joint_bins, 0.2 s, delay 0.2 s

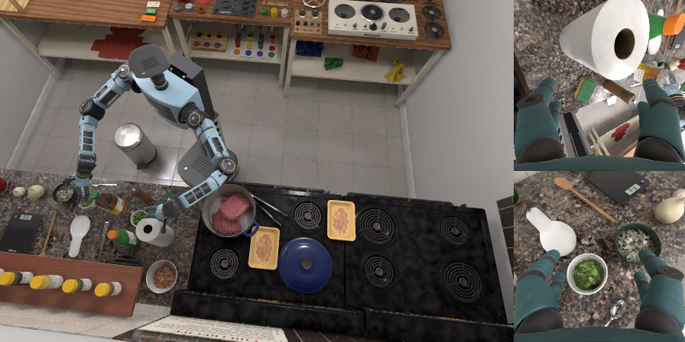R joints 71 21 -73 73 -151 73 -24, 700 -130 111, 69 -16 -71, -22 -98 1, 105, tips 19 -61 131, 19 60 131, -19 60 131, -19 -60 131. L joints 64 68 -39 85 -80 94 -44, 525 368 239, 26 -45 -86, 43 -74 51, 112, tips 18 66 131, 19 -66 131, -19 -66 131, -19 66 131. Torso joints 766. Base. Camera 485 888 1490, -29 -22 -93, -59 81 -1

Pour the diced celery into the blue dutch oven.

128 128 128 128 128 128 128 239 128 128 128 128 128 128 128 128 128 128 128 128 128 128 128 128 128 128 128 254 128 128 128 128 128 128 128 128 128 128 128 128 128 128 128 128
